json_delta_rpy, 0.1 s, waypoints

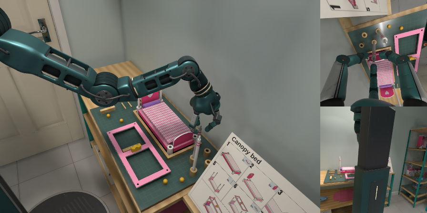R 529 -397 227, 0 0 -100, -50 87 0, 32, tips 0 -24 153, 21 12 153, -21 12 152. Base. Camera -4 -702 790, 56 54 -62, 70 -71 2

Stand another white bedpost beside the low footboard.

{"arm": {"position": {"x": 0.1, "y": -0.1, "z": -26.1}, "rotation": {"roll": -0.1, "pitch": -0.1, "yaw": 0.0}, "thumb": {"thumb_x": 0.0, "thumb_y": 0.4, "thumb_z": -0.9}, "index": {"index_x": -0.4, "index_y": 0.1, "index_z": -1.5}, "middle": {"middle_x": 0.7, "middle_y": -0.6, "middle_z": -0.8}}}
